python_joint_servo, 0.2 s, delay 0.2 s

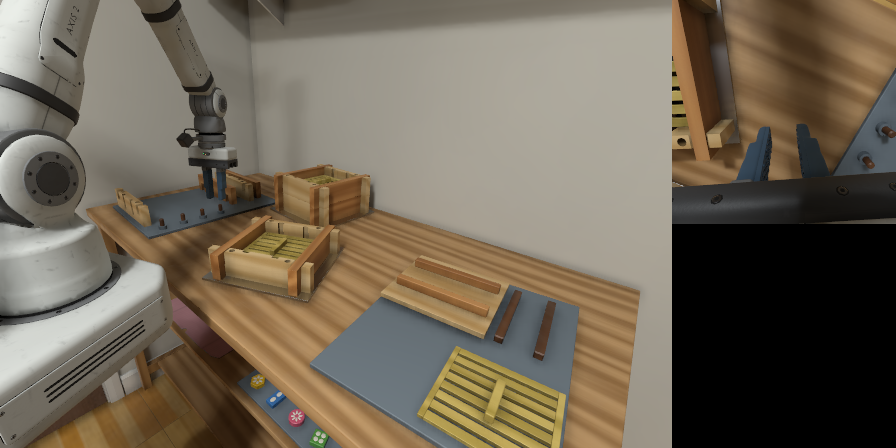R joints -9 27 118 0 39 5, 497 68 132, -7 -1 -100, -8 100 -1, 24. Torso joints 546. Base. Camera -182 -507 413, 87 31 -39, 35 -94 2
arm.servo_j([-0.156, 0.468, 2.062, -0.004, 0.683, 0.083])
arm.gripper.move(0.024)
torso.move(0.546)
base.move(0.000, 0.000, 0.000)

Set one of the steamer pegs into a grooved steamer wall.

arm.servo_j([-0.362, 0.599, 1.936, 0.013, 0.624, 0.250])
